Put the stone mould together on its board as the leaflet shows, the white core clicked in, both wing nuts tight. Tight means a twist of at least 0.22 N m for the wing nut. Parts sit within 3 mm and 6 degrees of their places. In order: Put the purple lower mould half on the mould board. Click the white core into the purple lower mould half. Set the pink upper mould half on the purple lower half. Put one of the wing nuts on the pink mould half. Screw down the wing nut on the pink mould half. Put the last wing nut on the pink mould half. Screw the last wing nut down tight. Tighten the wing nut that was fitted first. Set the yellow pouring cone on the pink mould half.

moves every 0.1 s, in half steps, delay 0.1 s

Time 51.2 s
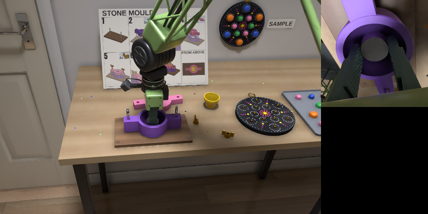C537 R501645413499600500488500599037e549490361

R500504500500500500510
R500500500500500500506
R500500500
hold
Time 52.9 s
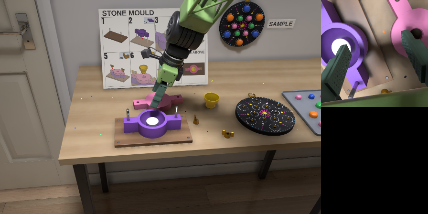C537 R502633431467594502506500600077e565486366

R503504552504514527500
R504506551504514527500
R504510551505514525500
R504514548505512525500
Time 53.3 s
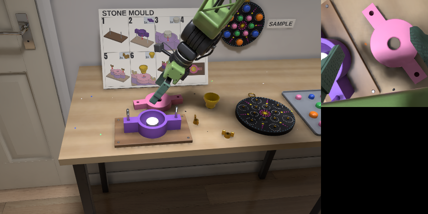C537 R503634444447585509518500598103e570489374

R502518535504508519500
R503516521504506511500
R500510506
R499504502
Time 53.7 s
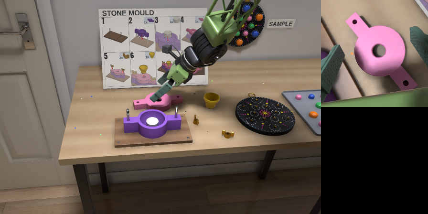C537 R503637450439578514523500597103e572493381

hold
hold
R501508498
R501518498
R500532500
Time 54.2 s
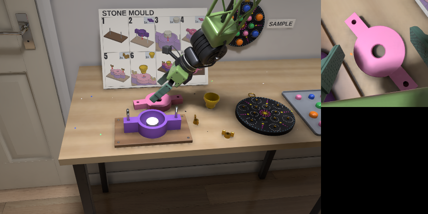C537 R503638450439578515523500597103e571494382

R500540500
R499542502
R499536502
R500524500
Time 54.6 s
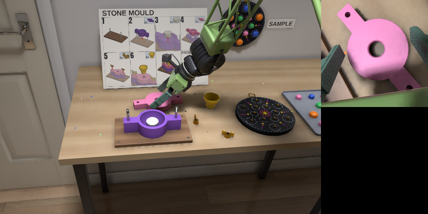C537 R503646450439578515523500597103e569498387

R501514498
R500508500
hold
hold
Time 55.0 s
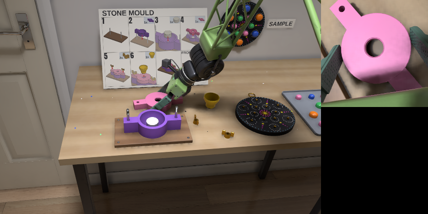C537 R503650450439578515523500597103e568501389

hold
R500500500500500500460
R500500500500500500460
R500500500500500500460
R500500500500500500460
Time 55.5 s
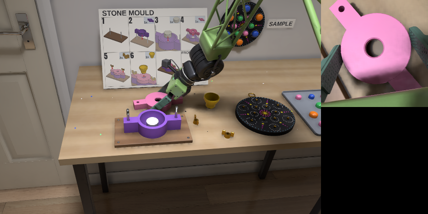C537 R503650450439578515523500597101e568501389

R500500500500500500490
R500500500500500500490
R500490500500500500490
R500476500
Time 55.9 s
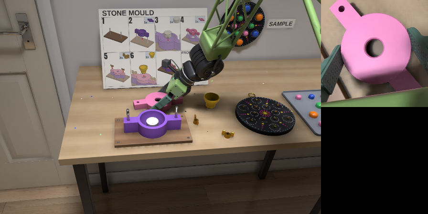C537 R503650450439578515523500597095e568501389

R499454489
R496434473500502500500
R495422454500506500500
R492426438500506500500
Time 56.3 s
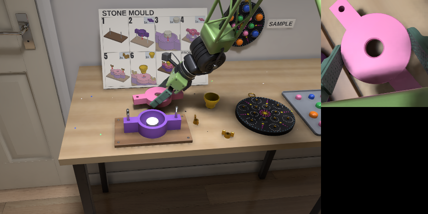C537 R503641448439578515524500597095e570494382

R491434427500508500500
R490442419500508500500
R490450413500508500500
R488460412500510500500
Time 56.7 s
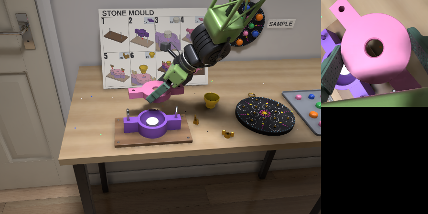C537 R501626432440578519530499595095e572482364

R490476421500510500500
R492498444498506499500
R495514469
R498518487499500502500
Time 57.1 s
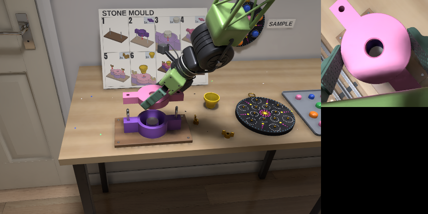C537 R499621416442578523536499593095e572475350

R500512497
hold
hold
hold
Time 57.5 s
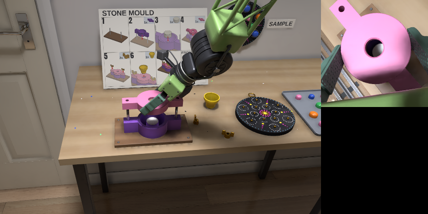C537 R499624414441578523536500593095e571476351

hold
R500504500
R500510500
R502514501
R502518501
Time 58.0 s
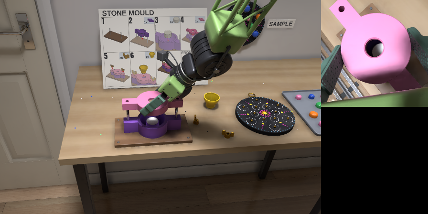C537 R499625414441578523536500593095e570476352

R500520500
R500520500
R500518500
R500518500
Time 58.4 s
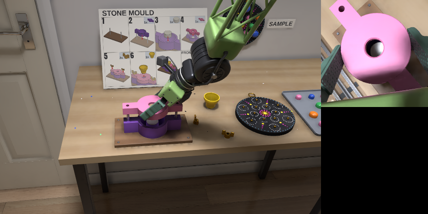C537 R499629414441578523536500593095e568478355

R500514500
R500508500
R500504500
hold
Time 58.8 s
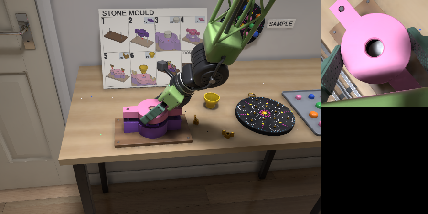C537 R499632414441578523536500593095e567480357

hold
R500504500
R500510500
R500516500
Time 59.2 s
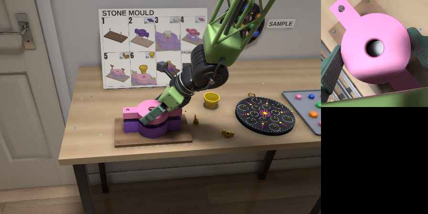C537 R499633414441578523536500593095e566481357

R500516500
R500512500
R501508498
hold
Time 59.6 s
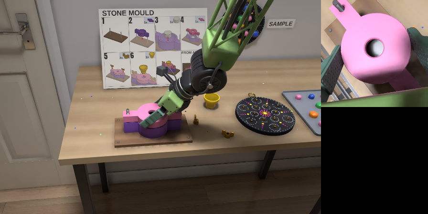C537 R499636414441578523536500593095e565482360

R500502500500500500510
hold
hold
hold
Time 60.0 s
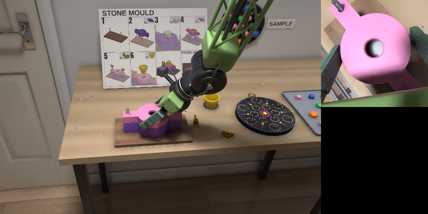C537 R499637414441578523536500593104e564483360

hold
hold
R500482500
R501464498
R508456499498498496500
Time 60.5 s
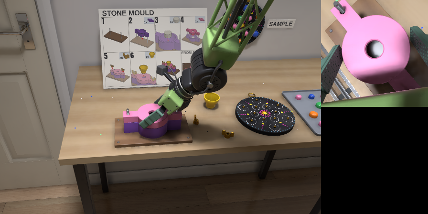C537 R499634414441578523536500593104e565482359

R515460504496494492500
R519468505498492490500
R525480505498490487500
R528490508496490486460
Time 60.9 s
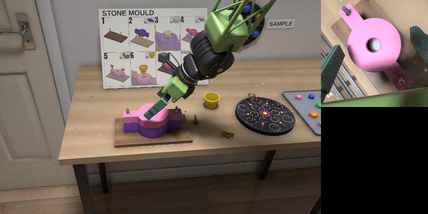C537 R502626415445581519532500595104e571477353

R529496509494490485460
R529500506494488485460
R530502507496488483460
R538504508497486482472
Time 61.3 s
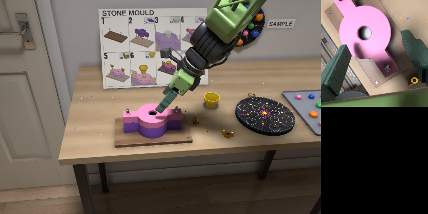C537 R508626417453588512524500597071e574476353

R539508509496484481500
R542512512497484479500
R547516513497484476500
R552518513496482473500
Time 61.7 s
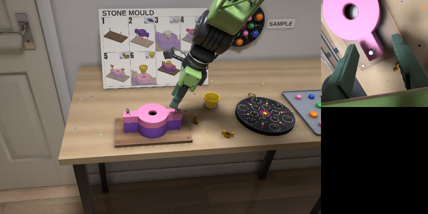C537 R517627419466594505513500599050e576476355

R558526518499480470500
R560532519500478469500
R560544519500478469500
R557556519502478470500
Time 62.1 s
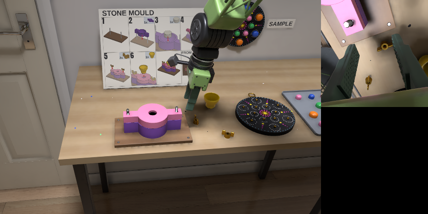C537 R530634423487599500497500600050e575479360

R541554514502484479500
R520544507502492488500
R509526502501496496500
R503510500
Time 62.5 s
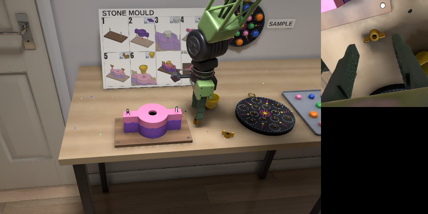C537 R538644425500600500487500599050e571485368

hold
hold
R500508500498498499500
R500516500498496499500
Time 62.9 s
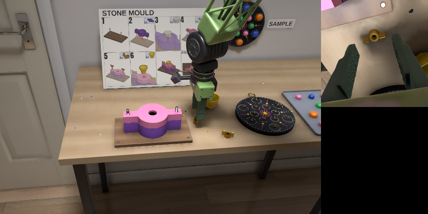C537 R538645425500600500487500599050e570485369

R498528499500496500500
R498532499500496500500
R500526500500496500500
R500516500
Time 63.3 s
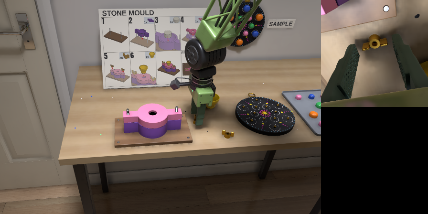C537 R538651425501600500484500599050e568488372

R500508500
hold
hold
hold
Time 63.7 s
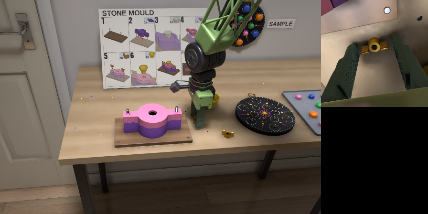C537 R538652425500600500483500599050e567490374

R500500500500500500460
R500500500500500500460
R500500500500500500460
R500500500500500500460
R500500500500500500490
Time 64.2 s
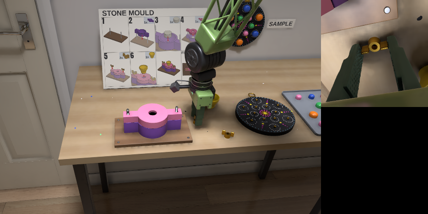C537 R538652425500600500483500599037e567490374

R500500500500500500490
R500490500500500500490
R498474499500498500500
R495460496500482500500
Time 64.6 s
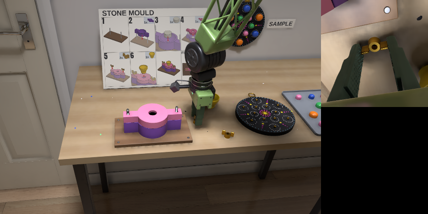C537 R538652425500600500483500599036e568489373

R488450493500458500500
R481448489500440500500
R478452489500434500500
R478458492500432500500
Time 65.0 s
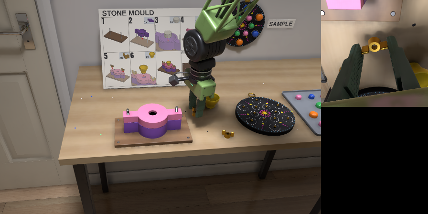C537 R535641424500600500456500590036e570484366

R479462488500432500500
R479464488500432500500
R478464489500430500500
R479468490498430499500
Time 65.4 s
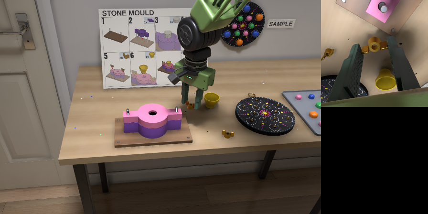C537 R530633421500600501417500556036e570480359

R478468489498432499500
R478470489500432500500
R479472488500432500500
R479474488499432502500
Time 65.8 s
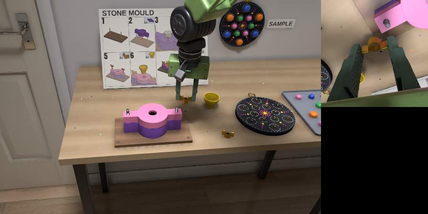C537 R525625419501600501400500506036e570477354

R478476489499430502500
R479484490500434500500
R482498490500444500500
R488508493500460500500
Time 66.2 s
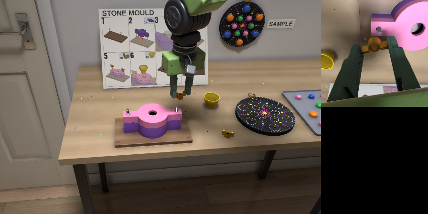C537 R521621416500600501410500456036e570476350

R494514498500482500500
R498512499
R500506500
hold
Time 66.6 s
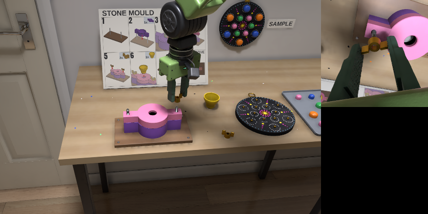C537 R519623416500600500420500441036e568477351

hold
R500504500
R500510500
R502518501498500499500
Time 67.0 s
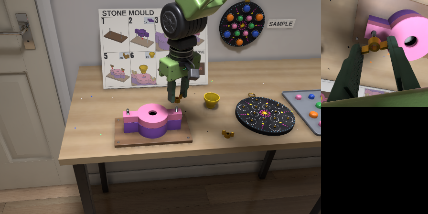C537 R519623415500600501419500441036e568477351

R502522501
R500520500
R500516500
R500512500
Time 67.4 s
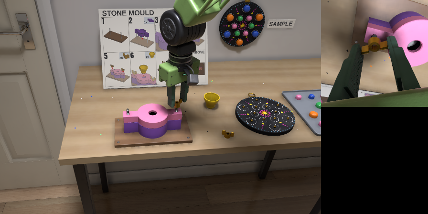C537 R519628416501600500419500441036e566479354

R499508502
hold
hold
R500504500
R500506500
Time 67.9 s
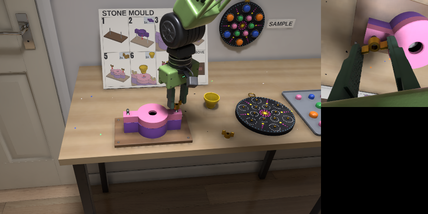C537 R519629416500600500419500441036e565480355

R500510500
R501510498
R500510500
R500506500500504500500
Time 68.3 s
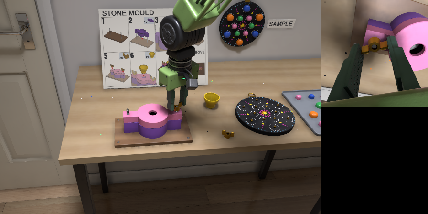C537 R519631416500600500419500441036e565480356

R500506500501534498500
R500506500501566498500
R500506500501578498500
R500506500501580498500
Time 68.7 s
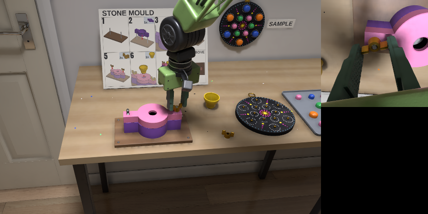C537 R519632416500600500407500463036e564480356

R500506500501580498500
R500506500501556498500
R500506500501522498510
R500506500500504497509
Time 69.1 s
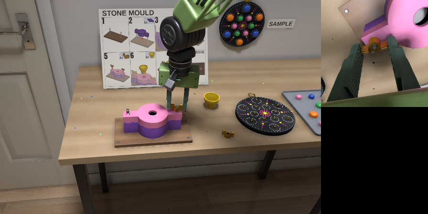C537 R519632416500600500401500514036e565480356

hold
R500500500500500500500
R502496501
R504496511
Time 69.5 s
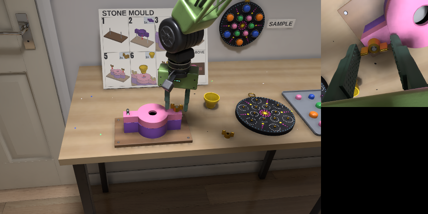C537 R519632416501600500401501516046e564481356

R506494524502500501500
R519492524
R530496517
R535500506
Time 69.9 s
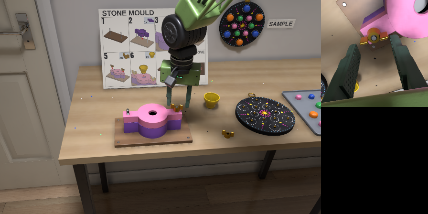C537 R521631419500600500401500516046e566481357

R534500497
R533498489
R527500481
R515500473
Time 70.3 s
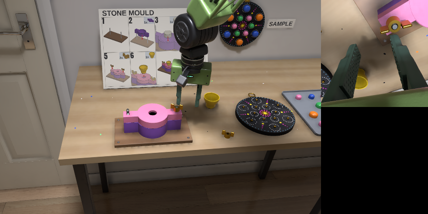C537 R529631419500600500401500516046e570479357

R503500471
R496500471
R493500468
R485500474
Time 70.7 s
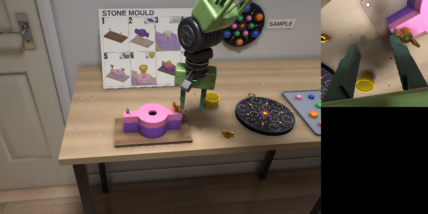C537 R530631413500600501401500516046e571477354

R474500484
R467502493
R466502503
R475500518
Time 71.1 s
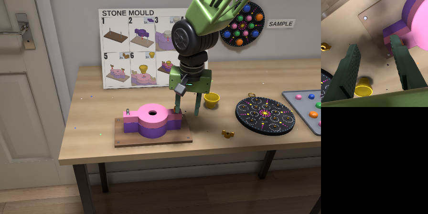C537 R526631409500600501401500517045e568477352

R485500530
R497500534
R503500531
R510500529
